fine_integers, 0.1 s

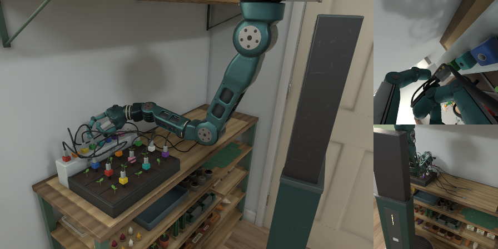R 631 133 1016, 48 72 -50, -85 23 -48, 24, tips 0 -18 148, -18 -11 99, -18 11 152. Base. Camera -101 779 1476, 41 -82 -41, -89 -46 3
63121,13314,101555,-14909,14839,2376,2370,0,-1799,14835,-1845,-1065,9887,-1833,1058,15210,0,0,0

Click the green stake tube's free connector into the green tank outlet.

62634,13074,101439,-14930,14937,2460,2364,0,-1749,14781,-1850,-1026,9889,-1864,1088,15224,-3,0,-2
